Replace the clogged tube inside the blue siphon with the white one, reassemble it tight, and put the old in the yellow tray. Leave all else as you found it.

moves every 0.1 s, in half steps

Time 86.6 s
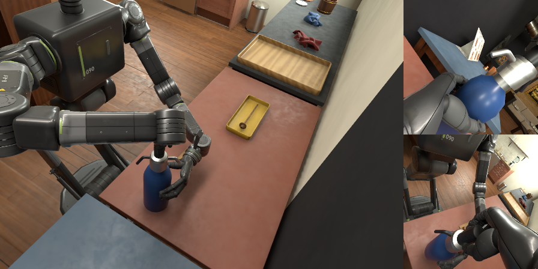C547 R494653377500600501504499600023t514527625i522566626m504563625r487559621l472560610e422600338 L495697378407509463463500593084t515501625i521402626m505402625r488401621l473405607e492687485

R498502501501614498500
R499502502499612498500t505511497m500499500e415462492
R499500502499602498500
R499500502502594499500e454434521
R499500504501582498500
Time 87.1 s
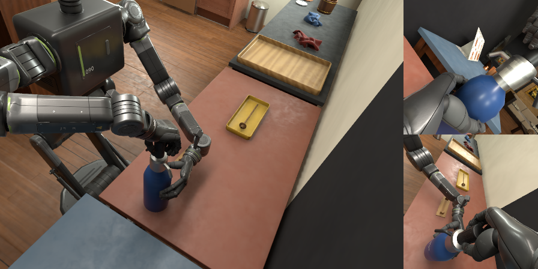C547 R494654376501600500582499558023t515527624i522566626m504563625r487559621l472560610e403589337 L495697378407509463463500593085t515501625i521402625m505402625r488401621l473405607e492687485

R499500504499570498500t504514497i499491498
R499500504500562500500t504515496m500498499
R499500502500558500500e512426551
R499500502498560501500t505514497e517450539
R499500502498564501500i499490497m501498500e520478519
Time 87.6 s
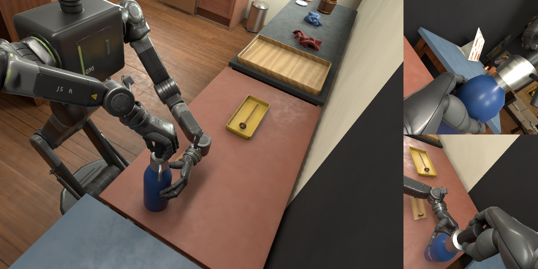C547 R494654376501600500600499505022t515527624i521567626m503563625r487559621l472560610e403572348 L495696378407509463463500593085t515501625i521402625m505402625r488401621l473405607e492686485

R499500502498568501500e526504503
R499502502500574500500e538518494
R499502502500592500500t504512497i499491498e561528494
R499500504498606501500i499492498m500499499e586530503
R499500504498614501500
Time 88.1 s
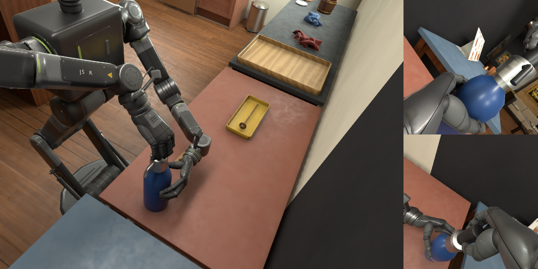C547 R493654376501600500578499437023t515527624i521567626m504563625r487559621l472560610e415576347 L495696378408509463463500593085t515501625i521402625m504402625r488401621l473405607e492687485

R501500504498614501500t504511498m500499500
R499500504498616501500t504512497i499491498
R497502505499616502500t504513497m500498500
R497502505499614502500e580504557
R499502502499608502500t504512497i500492498e565502555
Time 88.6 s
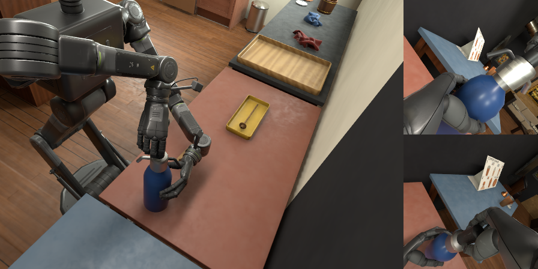C547 R493654377500600499491499400023t515527625i521567626m504563625r487559621l472560610e437574361 L495696378407509463463500593085t515501625i521402625m504402625r488401621l473405607e492687485

R499500502499592502500t504511498m500499500
R499500502500566500500t504510498
R499500502500536500500i499493498e518506514
Rt504509498
Rm500500499
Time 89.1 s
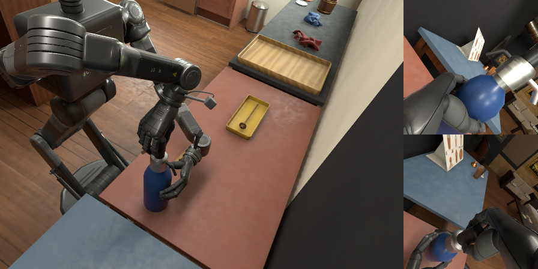C547 R493654377499600499444499417023t515527625i521567626m504563626r487559621l472560610e444575367 L495696378407509463463500593085t515501625i521402625m504402625r488401621l472405607e492687485

hold
R498502501t503508499i500494499
Rt501503499i500498499m500499500
R498502501500498500500t500499500i500501500m500500501
Rt500499500m500501501r500501500l500501500
R499500502500496500500t500498500i500502500m500502500r500503500l500503500
R499498502500480500500t501498500i500502500m500503500r500504500l500504500
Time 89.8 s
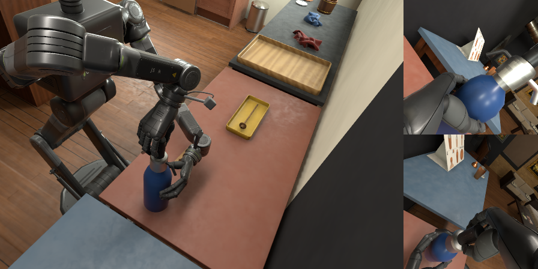C547 R493654377499600499446499416027t514524625i521568626m504564626r487560621l472561610e444575367 L495696378407509463463500593085t515501625i521402625m504402625r488401621l472405607e492687485

R499498502502458499500t501496500i500504500m500505500r500506500l500506500
R496496501502428499500t500492500i500509500m500511500r500514500l499514500
R496496501502404499500m500511500r500514500l499515500e447484465
R498496501500390500500r500511500l501511499
R499498502499386498500i500501500 Lt501453493r500507501l501500500
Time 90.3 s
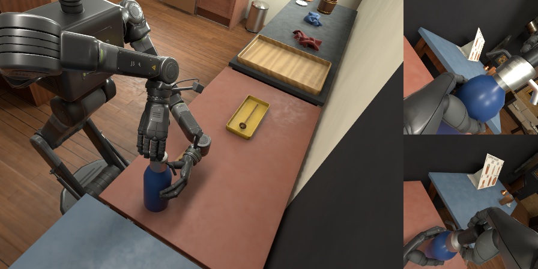C547 R493654377499600500509500400046t515517625i521578626m503577626r487576621l471578609e434573360 L495696378408509463463500593085t515501625i521402625m504402625r488401621l472405607e492687485

R499498502499386498500e416514436
R499496502500388500500l500501500
R499496502500386500500 Li500521502l499501501
R499498502500388500500e403550433
R498498501501396498500
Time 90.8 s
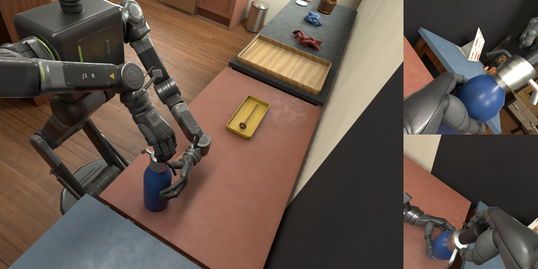C547 R493654377499600499589500453047t515516625i521578626m503578626r487578621l472580609e412581343 L495697378408509463463500593084t515501624i521402625m505401625r487401621l473405607e492687485

R500498500501408498500 Ll500499500
R500498500502414499500
R502498501500418500500
R502496501500420500500e488566472 Ll500502501
R501498502500420500500e502590468
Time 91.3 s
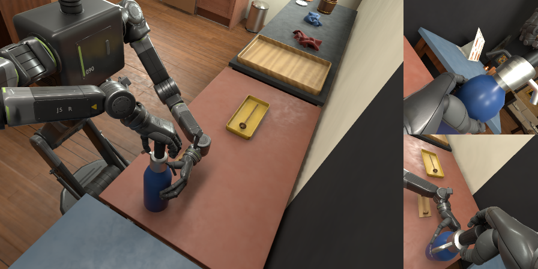C547 R493654377500600499596500527047t515516625i521578626m503578626r487578621l472580609e402594335 L495697378408509463463500593084t515501624i521401625m505401625r487401621l473405607e492687485

R498500501500416500500e518596474
R498498501500410500500e533584485
R501498502500402500500
R501498504500392500500
R501498504500386500500
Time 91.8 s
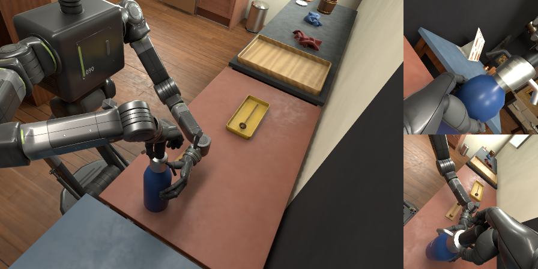C547 R493654377500600500555500584047t515516625i521578626m503578626r487578621l472580609e412612332 L495697378408509463463500593084t515501624i521402625m505401625r487401621l473405607e492687485

R499498504500386500500e595510528
R499498504500386500500
R499498504498384501500t500502500i500498500m501498500r500499500l500498500e598490546
R501498502498384501500t500503500r500497500l500496500
R501496502496386501500t501508499i500495499m500497499e586482555
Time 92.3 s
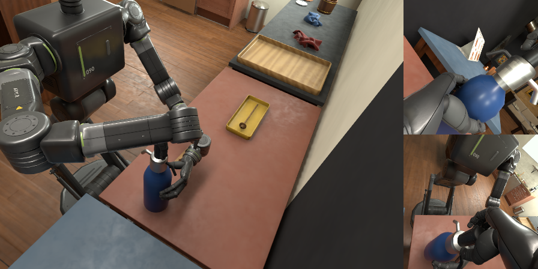C547 R493654377501600502450499587044t515517625i521576626m504576626r487577621l472578609e435613341 L495697378408509463463500593084t515501624i521401625m505401625r487401621l473405607e492687485

R499498502496386501500t500503500i500498500e572458557
R499498504496386499500t500506499i500496499m500497499r500494500l500494500e556422561
R499496502496398499500t500499500i499500500m500500501r500497500l500498500e541414559
R500496500496416501500t500504500i500495500m500495500r500496500l500494500e524426551
R500496500498448501500i500491500m500490500r500495500l500495500
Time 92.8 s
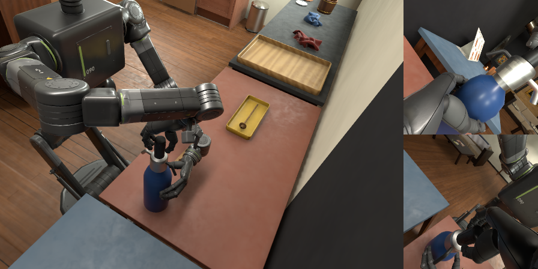C547 R493654377500600501401500514035t515523624i521572625m504573625r487571621l472573609e447598354 L495697378408509463463500593084t515501624i521401625m505401625r487401621l473405607e492687485

R498498501498476501500i500496500m500495500l500495500
R498498501t500504500i500495500m500495500r500495500l501496500
Ri500498500m500500499r500495500l501495500
Rt501511498i500494499m500498499
R498498501t501517495i500491497m500497499l500498500
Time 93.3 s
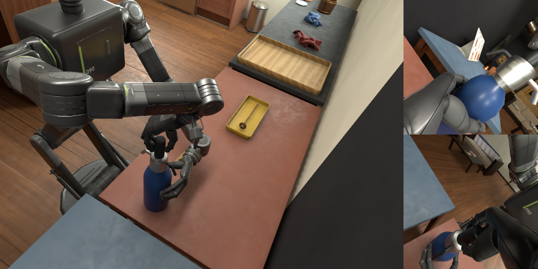C547 R493654377500600500400500504026t515525625i521567626m504566624r487563621l473564609e448596356 L495697378408509463463500593084t515501624i521401625m505401625r487401621l473405607e492687485

R496498501500516500500t501518495i499490497e495496497
R496498501500540500500t502518495i499488497m500496499r500498500l500499500
R496498501500570500500r500497500l500498500e480502481
R496498501500592500500m500496499
R496498501500606500500t505518495e452502459 Lm500514501l499500500
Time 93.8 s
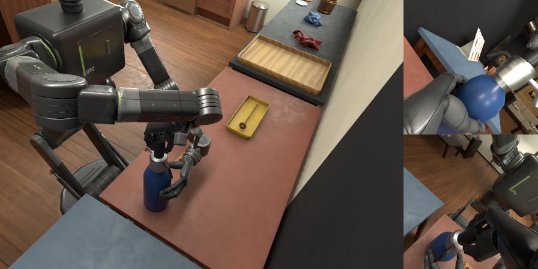C547 R493654377500600500410500544023t513527624i521566626m504564624r487560621l473562609e445596352 L495696378407509463463500593084t515501624i521401625m505401625r487401621l473405607e492687485

R497500503500610500500
R497498503500610500500
R497498505501610498500e417526440
R497498503501610498500
R497498503502612499500t506518495
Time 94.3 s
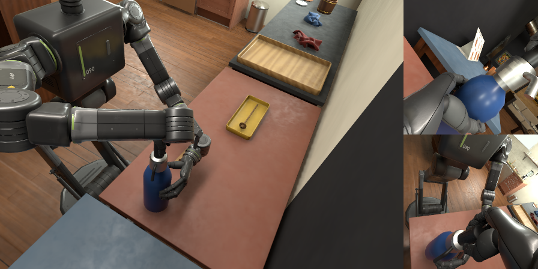C547 R493654377500600500484500599023t513527624i521566626m504564624r487560621l473562609e426599340 L494696378407509463463500593085t515501624i521402625m505401626r487401621l472405607e492687485

R497498505500610500500e407486469 L501498502500500500500
R500500506500612500500 L501498502
R500498506501608498500e419462493
R500498506501604498500t507518495
R498498507501594498500e452432521
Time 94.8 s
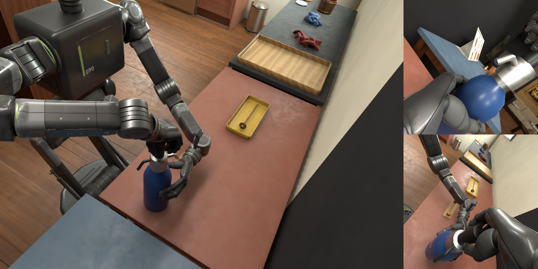C547 R494654377500600499570500572023t513527624i521566626m504564624r487560621l473562609e406592336 L495696378407510463463500593085t515501624i521402625m505402626r487401621l472405607e492686485

R500498506502584499500 Lt501453494l500499500
R500500506500576500500
R500500506500572500500e507406562 Li499520502l500501500
R498498507500566500500e510428553
R497500505500560500500e514458536
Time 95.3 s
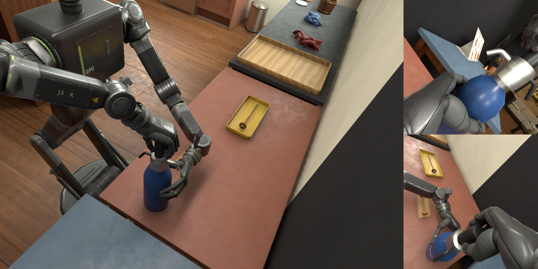C547 R494654377500600500599500514023t514527624i521566626m504564625r487560621l473562609e404572347 L495696378407509463463501593085t515501624i521402625m505402626r488401621l473405607e492687485

R499500502500560500500e517484516
R499500502498572501500e527506501
R501500504498588501500e547524491
R501500504499600498500e568536492
R503498503499606498500e586530505
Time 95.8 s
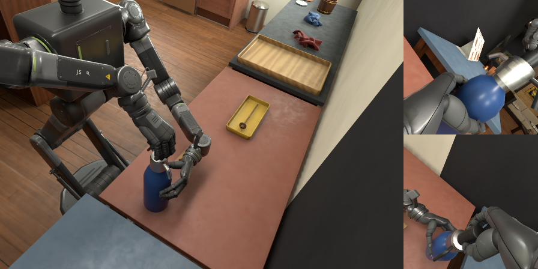C547 R493654377500600500586500449023t514527624i521566626m504564625r487560621l473562609e413574348 L495696378407509463463500593085t515501624i521402625m504401626r487401621l472405607e492687485

R501498504500608500500t507517495i499488496
R502500506500610500500
R500500506498610501500
R499498504499610502500e581494563
R499498502501610502500
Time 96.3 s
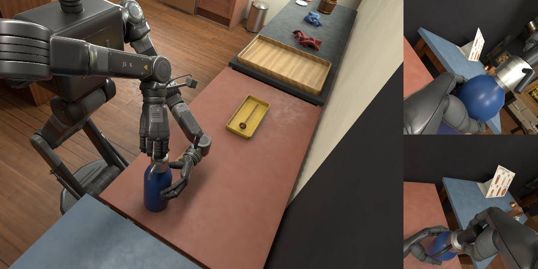C547 R494654377500600500509500400023t517527624i521567625m504563624r487560621l473562609e434574359 L495696378407509463463500593085t515501624i521401625m504401626r487401621l472405607e492686485

R499500502500610500500
R499498502498600501500e549514536
R498498501498584501500t503517495
R499498502500556500500
hold
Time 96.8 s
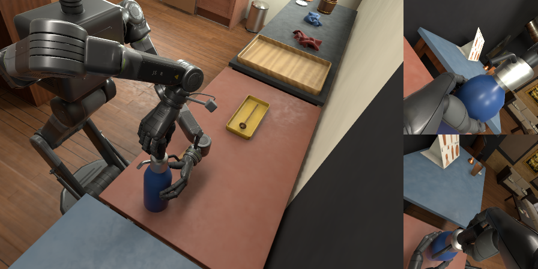C547 R494654377499600500437500422023t516527624i521567625m504563624r487560621l473562609e445577366 L495696378407509463463500593085t515500624i521401625m504401626r487401621l472405607e492687485

R498498501
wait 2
Rt502512497i500491498m500498499
R501498502500498500500t501504500i500497500m500499500
Rt500499500i500501500m500501500r500501500l500501500
R498498501500496500500t500499500i500501500m500501500r500502500l500502500
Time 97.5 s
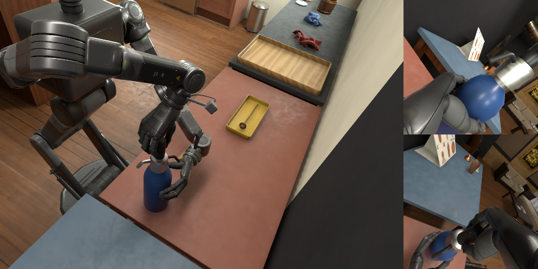C547 R493654377499600500436500423025t516526625i521568626m503564625r487560621l473562609e445577366 L495696378407509463463500593085t515500624i521401625m504401626r487401621l472405607e492687485

R498498501500478500500t500498500i500502500m500502500r500503500l500503500
R499498502499454498500t500498500i500502500m500503500r500503500l500503500
R499498502499426498500t500494500i500506500m500508500r500508500l500508500e471484483
R499498502500406500500t500491500i500508500m501513500r500511500l500513500
R499498502500396500500t500493500m501509501r500512500l500513500e444486461
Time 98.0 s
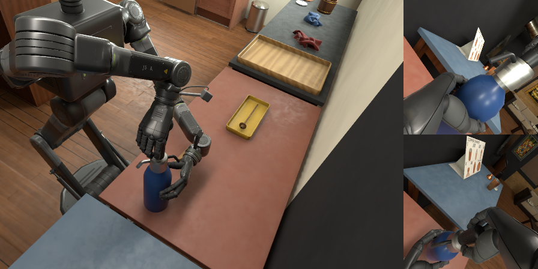C547 R494654377500600500478500402039t516520624i521574626m504573625r487569621l473572609e439575363 L495696378407509463463500593085t515500624i521401625m504401626r487401621l472405607e492687485

R499498502500392500500r500509500
R496498501500392500500
R497498503500392500500e417516438
R499498502499394498500
R499496502499394498500e410538437
